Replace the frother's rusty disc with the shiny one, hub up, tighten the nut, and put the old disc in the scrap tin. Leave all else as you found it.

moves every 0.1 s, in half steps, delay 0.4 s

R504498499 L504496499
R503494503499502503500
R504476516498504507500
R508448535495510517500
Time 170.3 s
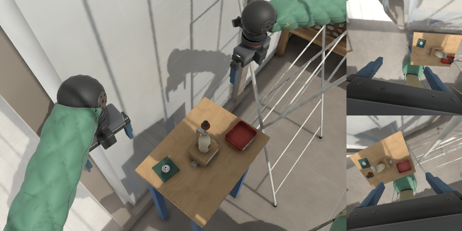C557 R548688410500600500577500564110e662666453 L451666333500600500577500564110e437628209

R512422551494516525500 L504496501
R517408558494518530500
R518408555494518530500
R514428540496512523500
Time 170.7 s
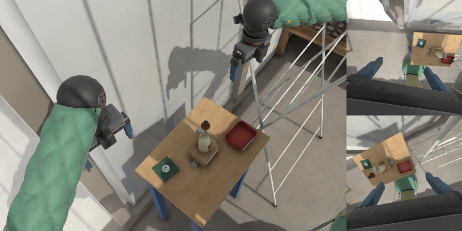C557 R548684414495600499579505562110e666665454 L451666333500600500577500564110e437628209

R509462518500506511500
hold
hold
hold
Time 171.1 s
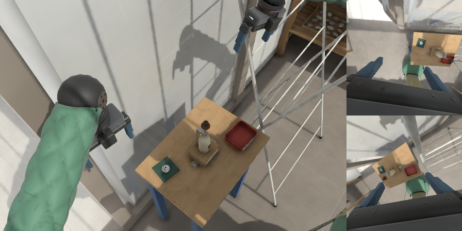C557 R551667424476597496582523552110e678660454 L451666333500600500577500564110e437628209

hold
hold
hold
R506496500
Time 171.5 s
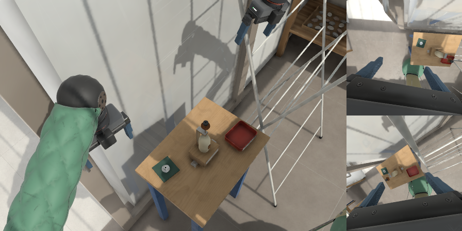C557 R551665425475597497583524551110e679659454 L451666333500600500577500564110e437628209

R508494499
hold
hold
hold
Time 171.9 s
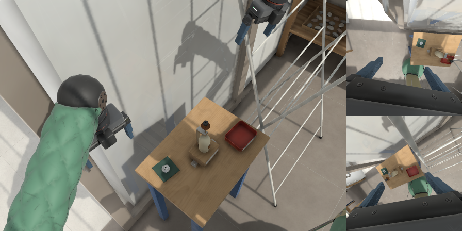C557 R551665425474597497583524551110e679659454 L451666333500600500577500564110e437628209

hold
hold
Re482530496
Re471556491
Re466562489
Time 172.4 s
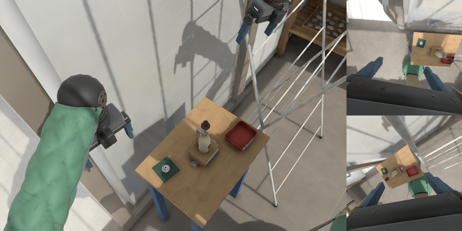C557 R552665425474597497583524551110e679659454 L451666334500600500577500564110e437628209

Re468558488
Re473544491
hold
hold
